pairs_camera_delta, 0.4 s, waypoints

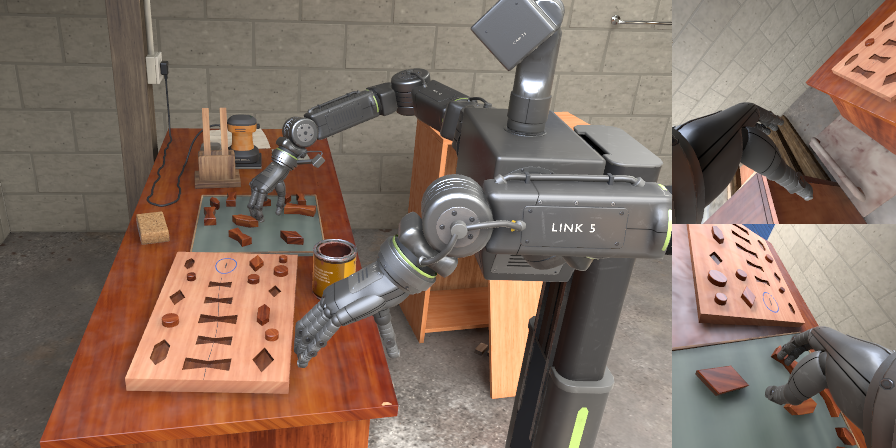R -154 -24 1509, -4 90 43, -75 26 -61, 39, tips 12 13 105, 20 65 105, 5 66 106, -9 34 55, -18 32 50. L 14 140 732, -4 90 44, 100 3 3, 81, tips 13 10 103, 18 -89 104, 3 -90 105, -11 -90 102, -24 -88 86. Base. Camera 720, 4 -90 -44

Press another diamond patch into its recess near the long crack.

R: position x=-37 y=-71 z=+161 rotation rx=+0.5 ry=-5.7 rz=-2.7 thumb thumb_x=+0 thumb_y=+0 thumb_z=+0 index index_x=+0 index_y=+0 index_z=+0 middle middle_x=+0 middle_y=+0 middle_z=+0 ring ring_x=+0 ring_y=+0 ring_z=+0 little little_x=+0 little_y=+0 little_z=+0 | L: position x=+0 y=+0 z=+0 | base forward=+0 left=+0 turn_left=+0.0
